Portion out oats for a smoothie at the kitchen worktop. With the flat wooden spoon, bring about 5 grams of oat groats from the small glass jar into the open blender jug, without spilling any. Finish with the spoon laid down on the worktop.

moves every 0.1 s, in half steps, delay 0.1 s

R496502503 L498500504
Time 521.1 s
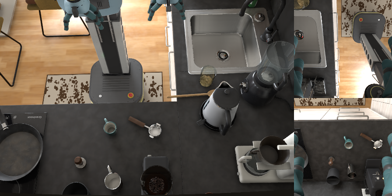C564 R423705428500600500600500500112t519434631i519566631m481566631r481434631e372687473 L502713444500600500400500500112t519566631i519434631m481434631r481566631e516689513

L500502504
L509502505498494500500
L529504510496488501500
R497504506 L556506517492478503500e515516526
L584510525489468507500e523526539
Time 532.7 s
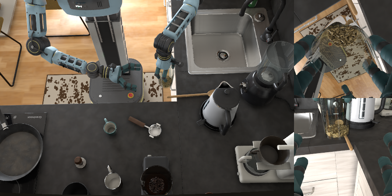C564 R465805425598510484484500401104t519440631i519560631m481560631r481440631e342788465 L499792424505600497453500412065t519540631i519459631m481461631r481536631e535735493

L410506495e475480444
L438504496500496502500e481490459
L464502500e487490476
Le494498487
L492500503500500500500
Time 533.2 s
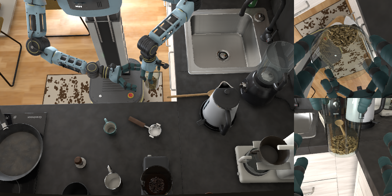C564 R465805425598510484484500401104t519440631i519560631m481560631r481440631e342787465 L485792422505600497456500410065t519540631i519459631m481461631r481536631e531732483

hold
hold
hold
R504502500 L498500502
R512504499
R527506497
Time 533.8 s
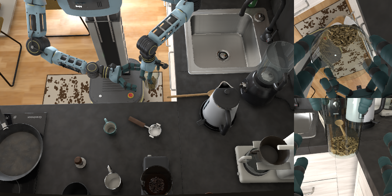C564 R465805425598510484484500401104t519440631i519560631m481560631r481440631e342787465 L484792422505600498456500410065t519540631i519459631m481461631r481536631e530732482

R541506497
R553508495 Li501535492m501534491r501467491
R564510492 Li501535492m501534491r501467491
R567510492 Li501535492m501534491r501467491
R567510492 Li501535492m501534491r501467491
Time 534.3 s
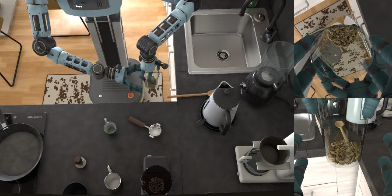C564 R473807424598510485485500401104t519440631i519560631m481560631r481440631e351788465 L484792422505600498456500410065t519540631i519459631m481461631r481536631e530732482

R559510493500500502500 Li501535492m501534491r501467491
R547508494t500505500i500495500m500495500r500506500 Li501535492m501534491r501467491
R533506496 Li501535492m501534491r501467491
R518504498t500505500 Li501535492m501534491r501467491
R508502501t500505500i500496500m500496500r500505500 Li502535492m502534491r501467491
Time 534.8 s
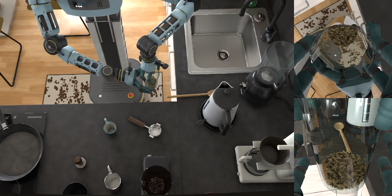C564 R485808422598510485485500401097t519444631i519557631m481557631r481444631e364788467 L484792422505600498456500410065t519540631i519459631m481461631r481536631e530732482

Rt500505500i500496500m500496500r500505500 Li502535492m502534491r502467491
Rt500505500i500496500m500496500r500505500 Lt499479497i502535492m502534491r502467491
Rt500505500i500496500m500496500r500505500 Li502535492m502534491r502467491
Rt500505500i500496500m500496500r500505500 Li502535492m502534491r502467491
Rt500505500i500496500m500496500r500505500 Li502535492m502534491r502467491
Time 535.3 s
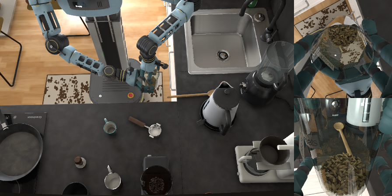C564 R486808422598511485485500401085t519451631i519552631m481552631r481450631e366788467 L484792422505600498456500410065t519540631i519459631m481461631r481536631e530732482

Rt500505500i500496500m500496500r500505500 Li502535492m502534491r502467491
Rt500505500i500496500m500496500r500506500 Li502535492m502534491r502467491
Rt500505500i500495500m500495500r500505500 Li502535492m502534491r502467491
Rt500505500i500495500m500495500r500505500 Li502535492m502534491r502467491
Rt500505500i500495500m500495500r500505500 Li502535492m502534491r502467491
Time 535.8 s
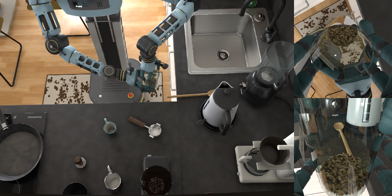C564 R486808422598511485485500401072t519458631i519546631m481546631r481458631e366787467 L484792422505600498456500410065t519540631i519459631m481461631r481536631e530732482

Rt500500501i500495500m500495500r500505500 Li502535492m502534491r502467491
Rt500499500i500501500m500500499r500501500 Li502535492m502534491r502467491
Rt500507500i500491500m500491500r500509500 Li502535492m502534491r502467491
Rt500515498i500481499m500481499r500519498 Li502535492m502534491r502467491
Rt500519497i500472496m500473497r500528495 Li502535492m502534491r502467491
Rm500474496 Li502535492m502534491r502467491
Li502535492m502534491r502467491
Ri500475496 Li502535492m502534491r502467491
Li502535492m502534491r502467491
Lt499484498i502527495m502526495r502474494
L498502502t500495500i501509500m501509499r501491499
Lt500501500i500499500m500499500r500501500
Lt500503500i500497500m500497500r500503500
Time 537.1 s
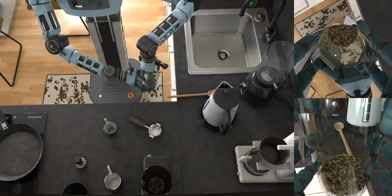C564 R486808422598511485485500401063t519462631i519541631m481541631r481462631e366787467 L484792422505600497456500410067t519541631i519458631m481461631r481537631e530732482

L498500504t500505500i500495500m500495500r500505500
Lt500510500i500489500m500489500r500514500
Lm500489499r500515499
Lt499504500i500497500m500493500r500509500
Lm500498500r500502500
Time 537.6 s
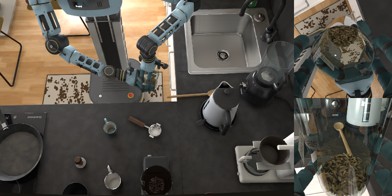C564 R486808422598511485485500401062t519462631i519541631m481541631r481462631e366788467 L484792422505600498456500410087t519551631i519448632m481450631r481550631e530732482

hold
Lm500501500
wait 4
L498498502
L498494502
L498478502
L500462504
R496498501e496492487 L506444503500496500500
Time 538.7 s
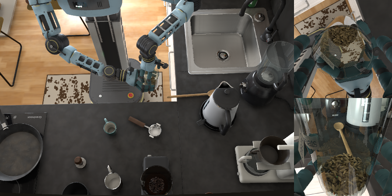C564 R486808422598511485485500401062t519462631i519541631m481541631r481462631e366788467 L484791422505600498456500410085t518550631i519450631m481450631r481551631e530732482

R490496501498500502500 L516432498500492500500t500494500i500505500m500506500r500494500
R474490497491500505500 L541438491500484500500t500487500i500511500m500512500r500488500
R456480495485498510500 L569454482500474502500m500512500
R433470490474496517500 L600488474501462504500t500488500i500511500m500512500r500489500
R413458487467494522500 L623520467501452506500t500488500i500511500m500512500r500488500e513508528
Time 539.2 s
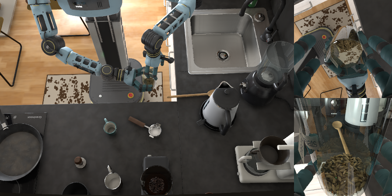C564 R482807421598513484485495401062t519462631i519541631m481541631r481462631e362786464 L491780420504600498464500407064t518539631i519459632m481460631r481541631e531730484

R397454483461492525500t500519497i500473495m500472495r500528494 L633554466501450504500t500488500i500511500m500512500r500488500
R387450482458492527500 L631582468501450504500t500488500i500512500m500512500r500488500
R381448481456492529500 L612608474500458502500t500495500i500512500m500511500r500488500
R381446481456492529500 L591626479500466502500t500495500i500506500m500505500r500494500
R389448482460492527500 L564634486498476500500i500506500m500504500r500495500
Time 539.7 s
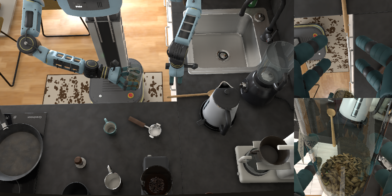C564 R463798418595526483492467406062t519462631i519540631m481540631r481462631e342767451 L515792413500600501495501400033t518524631i519474632m481476631r481525631e533733488

R401454486465492526500 L543634493498484500500t500494499i500508498m500508498r500492498
R423464488471494521500 L524622499498490500500t500499500i500502500m500501500r500498500
R444474493478496515500 L510602501i500501500m500501500
R466484496 L502576502
L500550502m500499500
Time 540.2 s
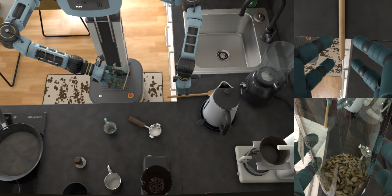C564 R446791415591535480502448415062t519462631i519540631m481540631r481462631e328745448 L522815412499600501504501400025t518521631i519479631m481480631r481520631e532739485

R492496501498498502500 L498528502
hold
hold
hold
hold
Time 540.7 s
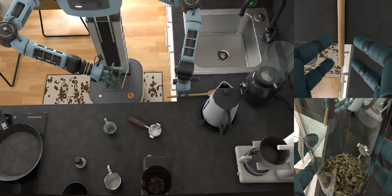C564 R445790415591536481503446416062t519462631i519540631m481540631r481462631e327743449 L522820412500600500505500400026t518521631i519479631m481479631r481521631e531740484

L498506504
L498514504
L495526505500500498500
L495536505
L493544505e492504483
L495548505
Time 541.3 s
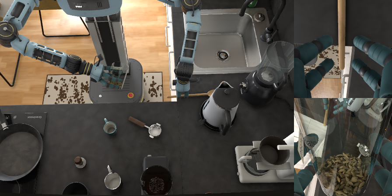C564 R445790415591536481503446416062t519462631i519540631m481540631r481462631e327743449 L522823412500600500504500400026t518521631i519479631m481479631r481521631e531741483

L495544505
L498536504
L498528504
L498520502
hold
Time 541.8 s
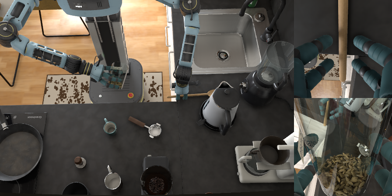C564 R445790415591536481503446416062t519462631i519540631m481540631r481462631e327743449 L522831412500600500505500400026t518521631i519479631m481479631r481521631e530743481

hold
hold
hold
L498502504
L498504504
L498508502
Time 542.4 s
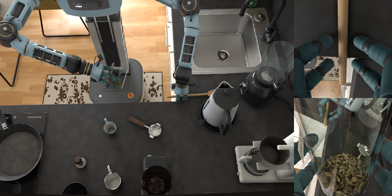C564 R445790415591536481503446416062t519462631i519540631m481540631r481462631e327743449 L522833412500600500505500400026t518521631i519479631m481479631r481521631e529743480

L500508502
hold
hold
hold
L500506502
L500504502t500495500i500505500m500504500r500495500
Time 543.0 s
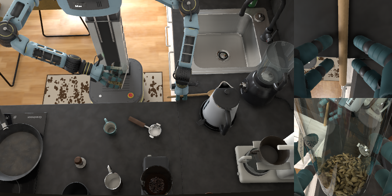C564 R445790415591536481503446416062t519462631i519540631m481540631r481462631e327743449 L522833412500600500505500400026t518521631i519479631m481479631r481521631e529743480

L498502502
L498500502t500495500m500504500
Lt500495500i500506500m500504500r500495500
L500498502t500495500i500505500m500504500r500495500
Lt500495500i500505500m500504500r500495500
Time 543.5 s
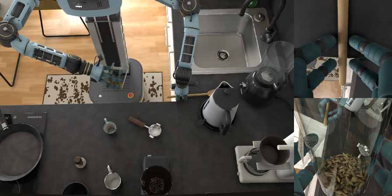C564 R445790415591536481504446416062t519462631i519540631m481540631r481462631e327743449 L522833412500600500505500400015t518514631i519484631m481484631r481516631e529743480

Lt500495500i500505500m500504500r500495500
Lt500497500i500506500m500504500r500495500
Lt500501500i500501500m500502500r500495500
Lt500497499i500504498m500502499r500497499
Lt500495498i500508497m500506498r500494497
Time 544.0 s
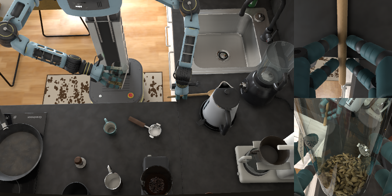C564 R445790415591536481504446416062t519462631i519540631m481540631r481462631e327743449 L522833412500600500505500400009t518512632i519486632m481487631r481511632e530743480

L496502503i500508497
L491502505
L483500508500502500500
L474500511500504500500
L460500515500508500500
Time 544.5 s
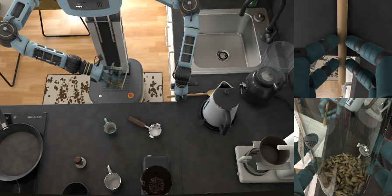C564 R445790415591536481504446416062t519462631i519540631m481540631r481462631e327743449 L521833413500600500504500400007t518510631i519487632m481488631r481510631e530743480

L449500518500510500500
L445500519500510500500
L447502520500510500500
L456502517
L466502514500506500500t500497499i500505498m500504498r500497499
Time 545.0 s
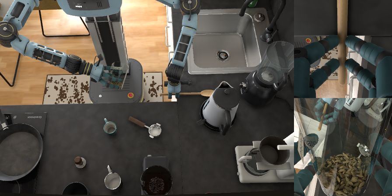C564 R445790415591536481503446416062t519462631i519540631m481540631r481462631e327743449 L512833416501600500498500400006t518510631i519488632m481488631r481510631e530743481

L479500509t500499500i500502500m500501500r500499500
Lt500501500i500499500m500499500r500501500
L494500503t500503500i500497500m500497500r500503500
Lt500505500i500495500m500495500r500505500
Lt500510500i500492500m500491500r500509500
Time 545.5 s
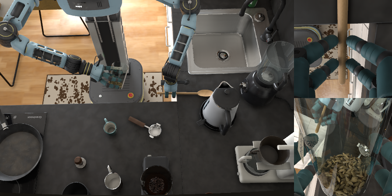C564 R445790415591536481504446416062t519462631i519540631m481540631r481462631e327743449 L509833417501600500496500400010t518512631i519486632m481486631r481512631e530743481

Lt500507500i500494500m500495500r500507500
Li500497499
hold
hold
hold
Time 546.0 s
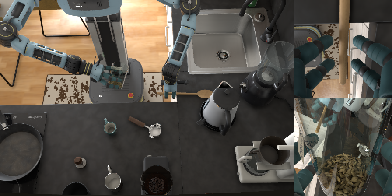C564 R445790415591536481504446416062t519462631i519540631m481540631r481462631e327743449 L508833417501600500496500400024t518520631i519480631m481480631r481520631e530743481

L498500502498500500500
hold
L498502504492500501500
L498504504486500500500
L497506506480500501500
L495506507474500501500
